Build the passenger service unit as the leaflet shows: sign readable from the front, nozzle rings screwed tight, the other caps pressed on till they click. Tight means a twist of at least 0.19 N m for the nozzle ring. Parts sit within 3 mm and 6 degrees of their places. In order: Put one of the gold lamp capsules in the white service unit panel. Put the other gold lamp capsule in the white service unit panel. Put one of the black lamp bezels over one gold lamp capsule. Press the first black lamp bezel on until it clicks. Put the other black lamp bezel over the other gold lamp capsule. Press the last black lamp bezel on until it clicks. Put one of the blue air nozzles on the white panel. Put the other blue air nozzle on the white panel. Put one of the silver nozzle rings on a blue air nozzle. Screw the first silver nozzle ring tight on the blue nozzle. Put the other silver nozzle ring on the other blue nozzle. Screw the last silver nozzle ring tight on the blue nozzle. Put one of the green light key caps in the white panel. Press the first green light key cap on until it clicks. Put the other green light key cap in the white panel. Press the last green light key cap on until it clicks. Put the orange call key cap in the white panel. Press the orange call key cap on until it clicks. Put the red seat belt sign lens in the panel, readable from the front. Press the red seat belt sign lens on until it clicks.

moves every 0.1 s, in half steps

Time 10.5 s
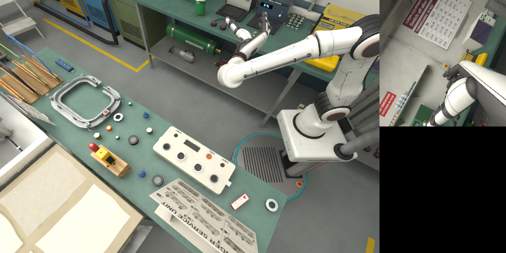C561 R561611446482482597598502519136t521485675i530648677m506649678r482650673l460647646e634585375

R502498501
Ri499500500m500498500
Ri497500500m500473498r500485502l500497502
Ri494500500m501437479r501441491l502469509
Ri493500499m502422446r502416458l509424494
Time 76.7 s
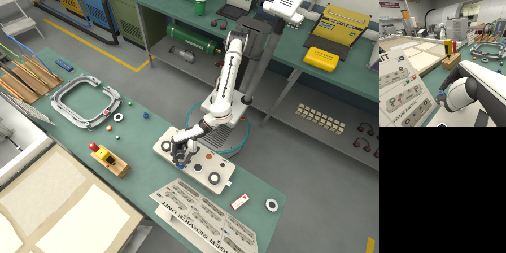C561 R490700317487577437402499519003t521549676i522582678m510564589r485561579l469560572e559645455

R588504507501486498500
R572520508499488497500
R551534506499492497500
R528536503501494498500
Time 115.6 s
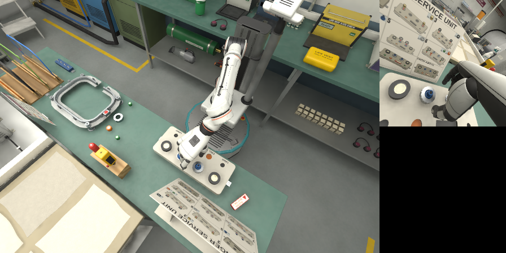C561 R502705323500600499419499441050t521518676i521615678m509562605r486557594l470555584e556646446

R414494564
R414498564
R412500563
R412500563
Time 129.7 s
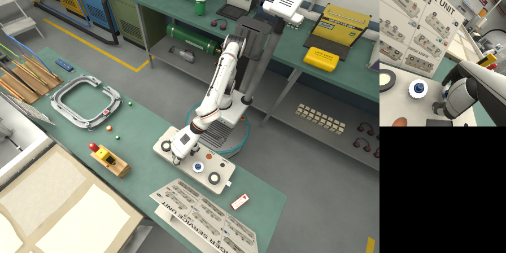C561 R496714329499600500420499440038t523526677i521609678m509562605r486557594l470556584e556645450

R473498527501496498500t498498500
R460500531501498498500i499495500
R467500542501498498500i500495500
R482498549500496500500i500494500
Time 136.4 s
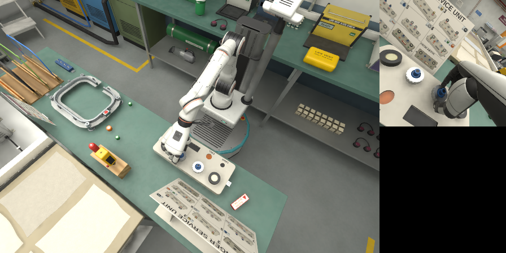C561 R489715332500600500447500415030t521531676i522602677m509562604r486557593l470556583e554645452

R499498502500504500500t501519497i502483497r500500496l501501496
R499496502500518500500m500500495r500500496l501501496
R501498503500528500500t501519496m500500495r500500496l501501496
R501498503500530500500t502519496i501483496r500501496
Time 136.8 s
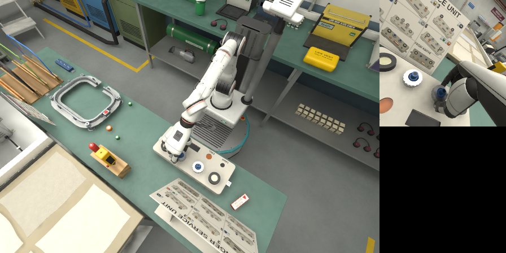C561 R489715332500600500436500424028t520532676i522601678m509561597r486557587l470557578e555645452

R501498503500530500500t503519496m500500496r500501496l500501497
R499498502500532500500t504518496m500500496r500501496l500501497
R499498502502532501500
R498496504502532501500t506519496m500501496r500501496l500501497
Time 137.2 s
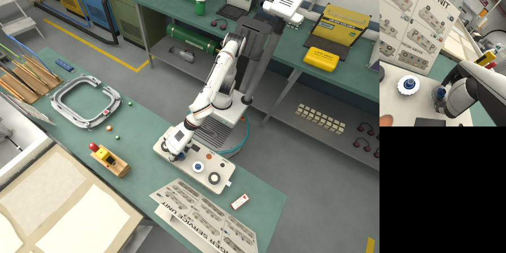C561 R489715332500600500419500441028t519531676i522601678m509561593r486558583l470558575e555645450

R500498504500532500500
R500498504500532500500
R499498502502530501500m500502498r499502498l500501499
R499498502502522501500
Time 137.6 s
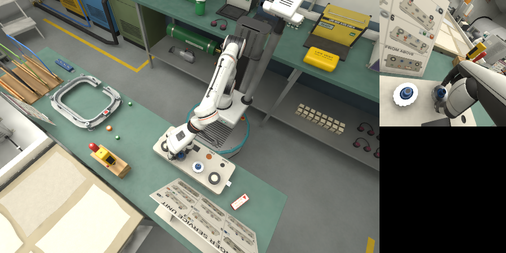C561 R489715332500600500409500460029t518531676i522601677m509563589r486559580l469559572e555646447

R501498503500514500500
R499498502500498500500t509519497i501484497r500502499
hold
hold
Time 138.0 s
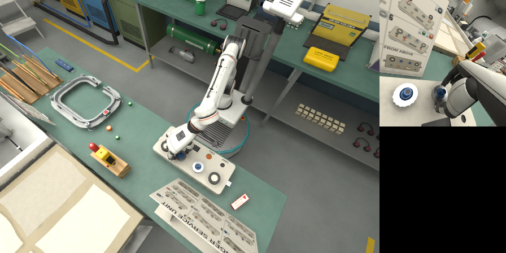C561 R489715332500600500409500459031t518530677i522601678m509564589r486561579l469560572e555646447

hold
Rt509520496
Rt506514498i500489498
Rt502504500i500497500
Rt500499500i500501500
Rt500499500i500501500
Rt500498500i500502500
Ri500502500
Rt501494500i500507500m500499503r500499502l500499502
R501498503t503493500i500508500m500498509r500498506l501498505
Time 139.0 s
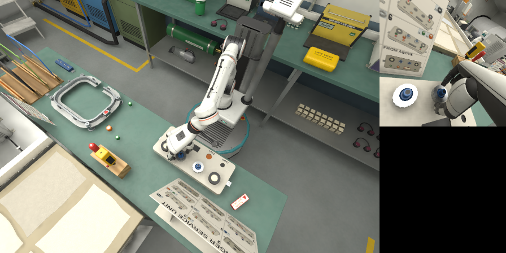C561 R489715332500600500408500460038t518525677i522607678m509563590r486561580l469559573e555646447

Rm500497511r500495507l502496506
Rt502498500m500498510r500498508l501499506
Ri499501500m500500507l500499503
Rm500501505r500501505l500500502
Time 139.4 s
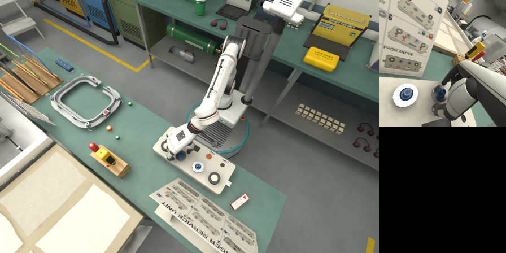C561 R489715332500600500408500460043t521522677i521611678m509561603r486558589l469557580e555646447

R499496502r500500503l500500502
R499486502r500500503l500500502
R497474505m500500501r500499502l500500502
R485460512496504498500r500499502l501500502
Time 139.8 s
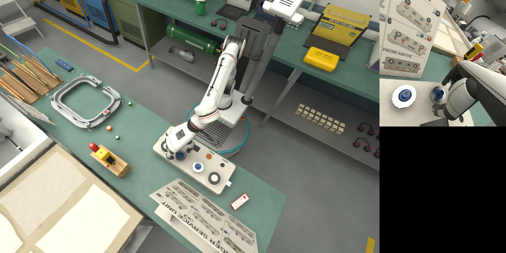C561 R489712332500600500408500460043t521522677i521611678m509562605r486558592l469556582e555646447

R467456521493512496500l501500502
R438464538488522496500
R416482551484530496500l500499501
R405492555480536494500l500499501
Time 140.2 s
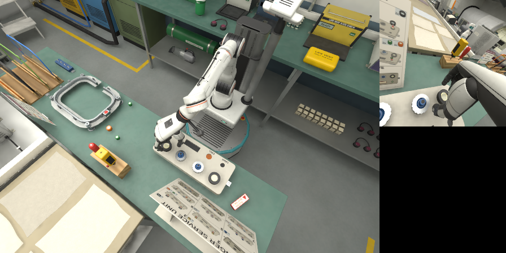C561 R476705339502600491403500474043t521522677i521611678m509562605r486557594l470556584e554646450

R404496556478540495500
R406500557476542499500
R408502557477542502500
R411502556476542503500
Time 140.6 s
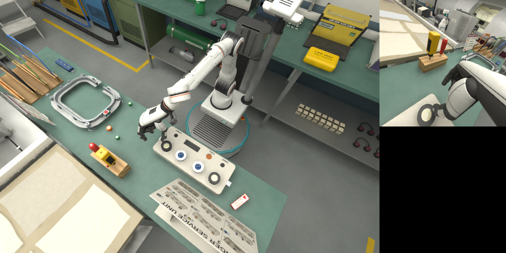C561 R453705351498596471400501509043t521522677i521611678m509562605r486557594l469555584e552645453

R411502556477544506500
R411502556478544509500
R410506553478544509500
R411508551479542510500
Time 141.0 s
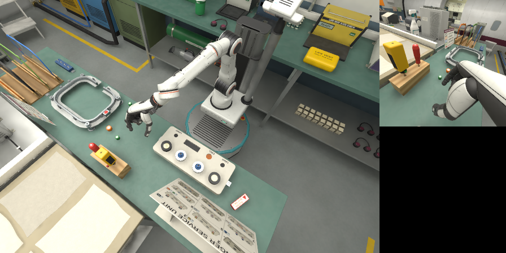C561 R432706362482589457408501540043t521522677i521611678m509562605r486557594l469555584e550645453

R412514549480542512500
R413522543482542513500
R419532535484538514500
R433544522486530513500
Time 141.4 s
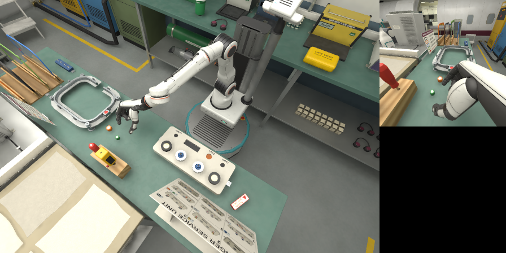C561 R413711371462580454423501564043t521522677i521611678m509562605r486557594l469555584e544647449

R450548510490524511500
R470540501496516507500
R488528496497508505500
R497514496
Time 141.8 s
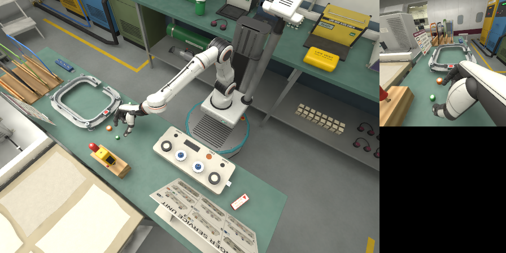C561 R406719371454576454430501571043t521522677i521611678m509562605r486557594l469555584e539649445

hold
hold
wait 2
R493508492t500504500i500497500
R483520480t500510500i500491500
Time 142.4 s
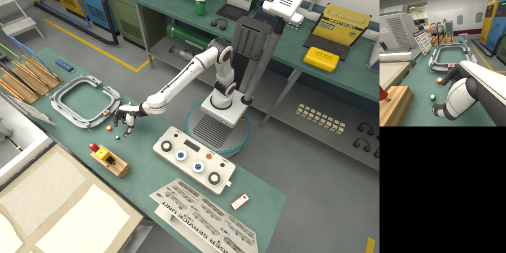C561 R406719371454576454430500571043t521522677i521611678m509562605r486557594l469555584e537650444

R478530473t500512500i500488500
R480530474502500501500t501503500i501498500
R485524481t501508499i501492499m500500497r500501498l501500498
R490514488t500502500i500496500m499500500r499500500l501500500
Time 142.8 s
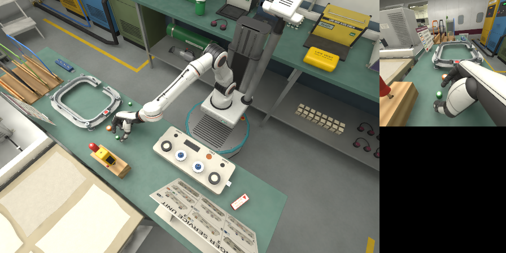C561 R401726365454577456430500571029t522532677i522603678m509562605r486557593l470555584e532653438

R496506495t500504499i500494499
R500500500t501510498i501490498m500500497r500500497l500501498
Rt500501500i500498500m500500501r501500500l500500501
Rt500506499i500494499m500500499r500501498l500500499
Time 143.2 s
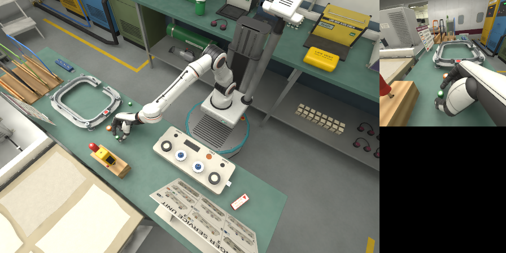C561 R400727364454577455430500571015t522540675i523593677m509561602r486557591l470556583e531654438

Rt499494501i499505501m500500503r500500502l500500502
hold
Rt500501501i499499501
Rt500510501i500491501r500500501
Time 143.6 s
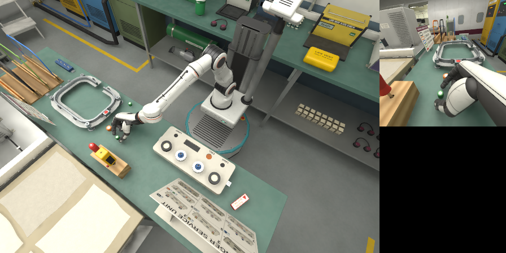C561 R400727364454577455430500571022t521536676i522597678m509561605r486557593l469556584e531654438

Rt500511500i500490500
Rt500511500i501489500
Rt500503499i500496499r500500499l501500499
Rt501506498i501493498m500500496r500500496l501500497
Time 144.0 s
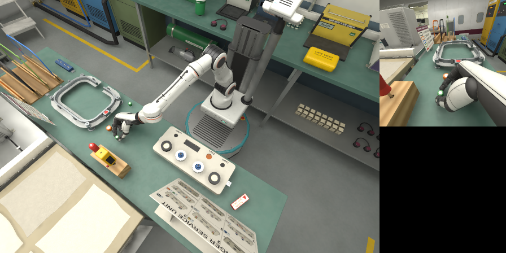C561 R400727364454577455430500571006t521547677i522587679m509561605r486557594l469556584e531654438

Rt501511496i501489496l501501496
Rm500500495r500500496
R502492501t501511497m500500495r500500496l501501496
R502482501i502489497r500500496
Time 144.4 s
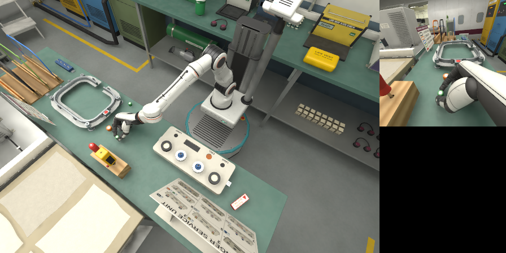C561 R400727364454577455430500571005t522548676i522586678m509562600r486557589l470557580e531654438

R504464500500498500500m500500496r500501496l501501497
R510444498500496500500m500500496r500501496l500501497
R527430496500492500500
R550424490500490500500t501511497i501490497m500500496r499501496l500501497
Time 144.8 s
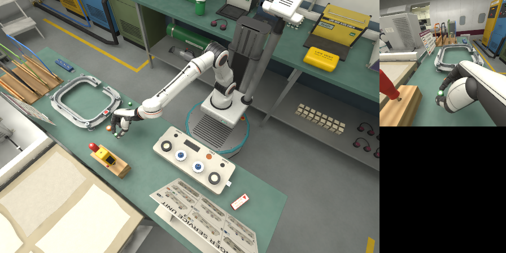C561 R403716363455577454428500569005t522547676i523585678m509562595r486558584l470558576e534652441

R570432482500490500500m500500496l500501497
R584448476500488500500
R594468474500488500500m500501497r500502498l500501498
R597478473499488497500
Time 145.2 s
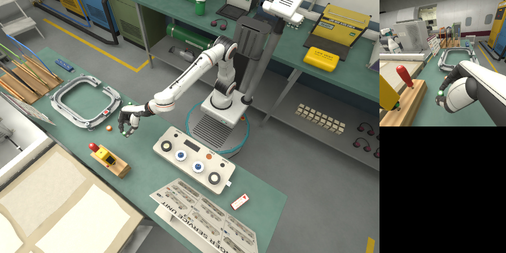C561 R420704358459576450422499563005t522547676i522585678m509562591r486559581l469559573e545647447

R600486472499486497500
R600490472501486498500
R600492472501486498500
R600492472501484498500
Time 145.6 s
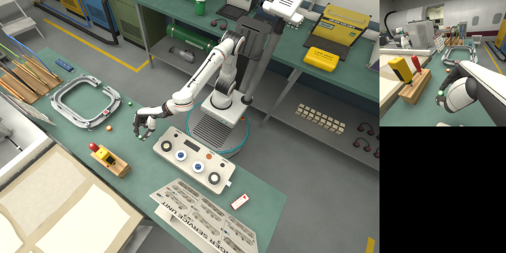C561 R442702352464577447417499556006t522547676i522585678m509563590r486560580l469560572e554645455

R600494472499484497500
R600494472499484497500
R597492473501484498500
R600492472501484498500
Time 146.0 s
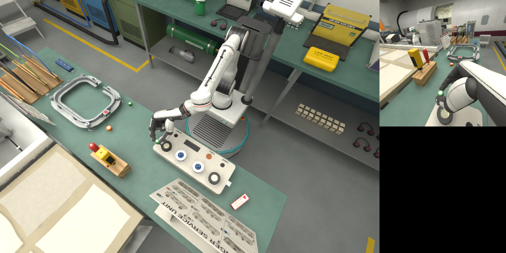C561 R461700346469576443412499547006t522547676i522585678m509563590r486560580l469560572e560644462

R600494472499484497500
R598492471499484497500
R600492470499484497500
R600492470501484498500
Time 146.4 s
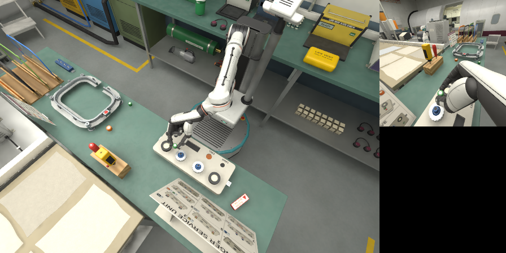C561 R486698338476576440407499536006t522547676i522585678m509563590r486560580l469560572e562644467

R598494471501484498500
R598494471499486497500
R600494472499486497500
R600494470501484498500
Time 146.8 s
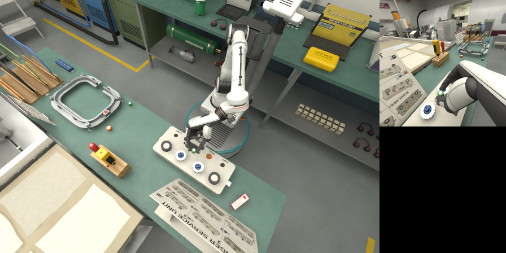C561 R508696332482576438404499527006t522547676i522585678m509563590r486560580l469560572e562644469

R598498471501484498500
R596504470499486497500
R593518471499486497500
R591538472501486498500
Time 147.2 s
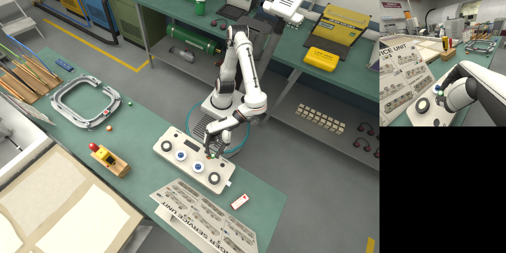C561 R530698325489577437401499517006t522547676i522585678m509563590r486560580l469560572e561644467

R572554478501488498500
R546562485498490499500
R523558494498492499500
R509542500
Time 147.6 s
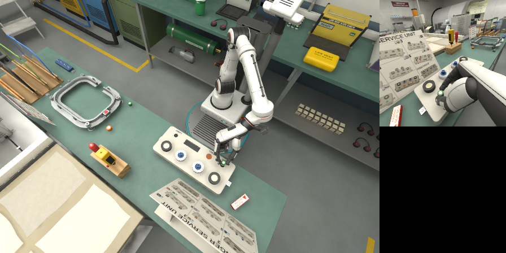C561 R541709322492577436401499511006t522547676i522585678m509563590r486560580l469560572e562644463

R501524503
hold
hold
hold
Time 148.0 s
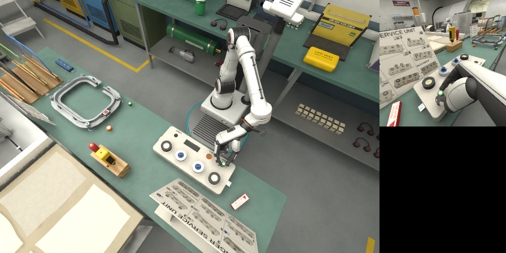C561 R541713322493577436400500510006t522547676i522585678m509563590r486560580l469560572e562644463

hold
hold
R497500501
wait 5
R500502504
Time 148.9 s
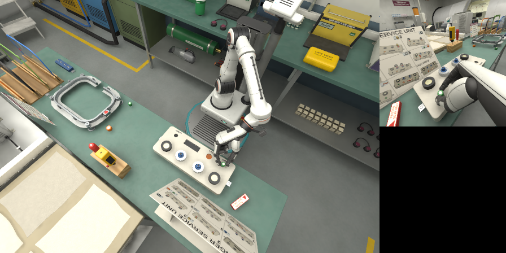C561 R541713322493577436400500510006t522547676i522585678m509563590r486560580l469560572e562644462

R500508504
R499510502
R499506502
R499502502
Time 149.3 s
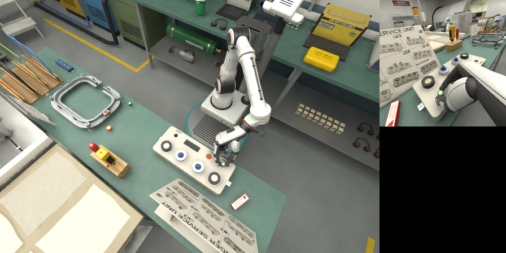C561 R541715322493577436400500510006t522548676i522586678m509563590r486560580l469560572e562644462

hold
hold
Rt500507498i501492498m500501499r500501499
Rt500502499i500498499m500501500r500501500
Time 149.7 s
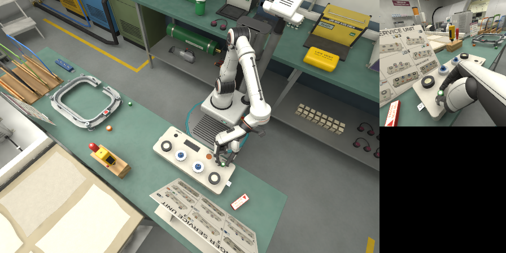C561 R541715322493577436400500510006t522548676i522586678m509563589r486560580l469560572e562644462

Rt500499500i500501500m500499500r500499500
Rt500498500i500501500m500499501r500499500
Rt500498500i500501500
Rt500497500i500502500
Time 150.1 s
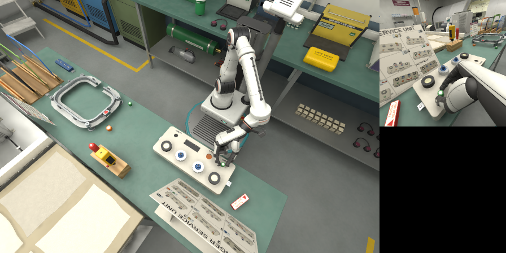C561 R541715322493577436400500510009t521546676i522588678m509563590r486560580l469560572e562644462

Rt500493500i499507500m500500503r500499502l500499502
Rt500491501i499509500m500497505r500496504l500498505
Rm500499509r500498508l501497508
Rt500495501i500503500m500500506l501498504
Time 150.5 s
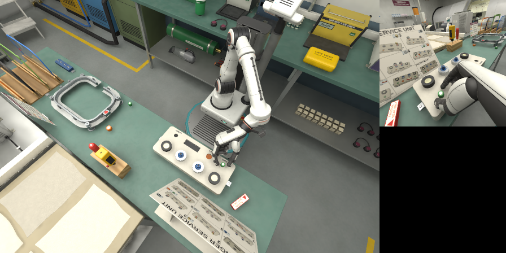C561 R541715322493577436400500510019t522538677i521596678m509561595r486556584l469558577e562644462

Rm500500504r500500504l500500502
Rt499497500m499500503r500500503l500500502
R499498502m499500503r500500503
R499490502501500498500m500500503r500500503l500500502
R497482501503500499500m500500503r500500503l500500502
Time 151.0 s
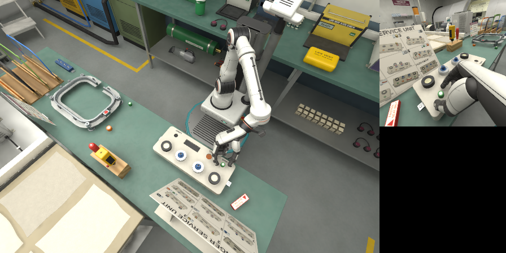C561 R541715322494577436400500510024t521534677i522597678m509561601r486557590l469557581e562644462

R496476500509500500500t500501500m500500503r500500503l501500502
R494476499514500498500m500501503
R487480498517500497500l501499501
R479484498519500498500t500501500m500501502l500499501
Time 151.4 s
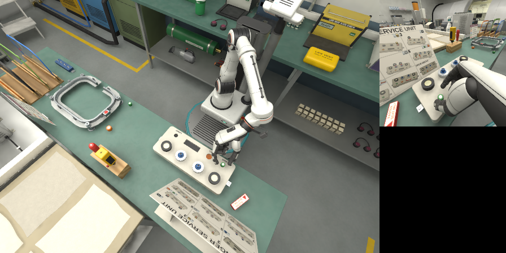C561 R540710322495583444400500510023t521535677i522597678m509561604r486557593l470557583e562644460

R472490497521500499500l500499501
R471496499519500498500l500499501
R473500500514500498500
R478502500510500498500
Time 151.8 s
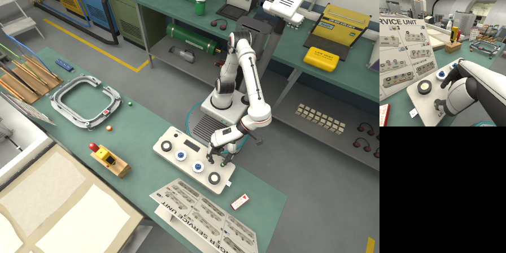C561 R535710322496589455400500510023t521536677i522597678m509562605r486557593l470555584e562645454

R487506500
R495512502
R498518504
R499520506
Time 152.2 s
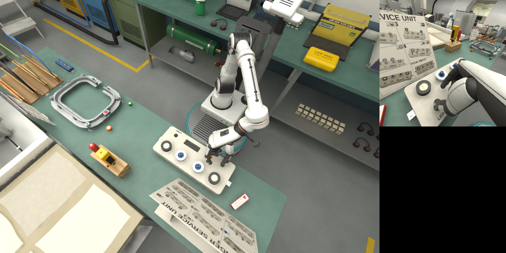C561 R533712322496591458400501510022t522536677i522597678m509562605r486557593l469555584e562645453

R499528506
R498534504
Rt496499500
R498532499t494498501
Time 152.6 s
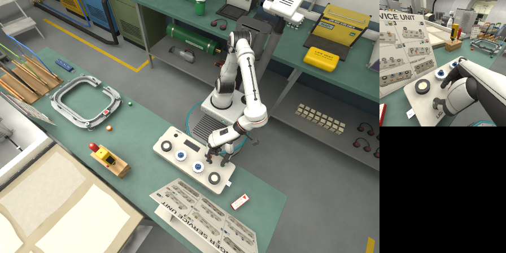C561 R533713323498590456400502509021t526537676i522597678m509562605r486557593l469555584e562644455

Rt492498501
Rt491497501
R497526496t490495501i500501500
R496508494t489495501
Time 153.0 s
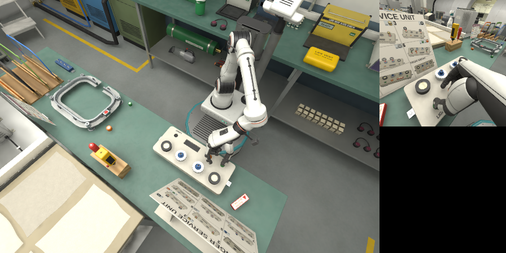C561 R533712323499590456400503509021t525537676i522598678m509562605r486557593l469555584e562645455

R492488498t489494501
R472474519502506505500t490495500
R450466546497512505500t495497500
R434472563496516503500t504501500
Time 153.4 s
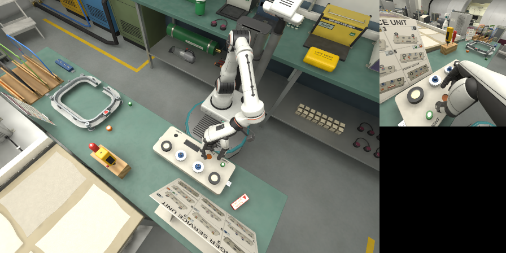C561 R525707328494590457401501515027t514532677i522598678m509562605r486557593l469555584e562644457

R428488571496518503500t506502500
R424498574496520503500t506503500
R424500574496522503500
R422502575496524503500
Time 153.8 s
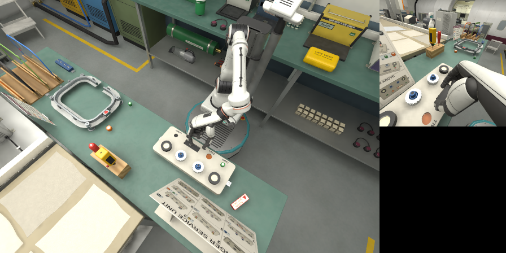C561 R509707344487588455405501530024t521534677i522598678m509562605r486557593l469555584e562644469

R423504573496524503500
R423504573496524503500
R423502573496524503500
R425504572496526503500
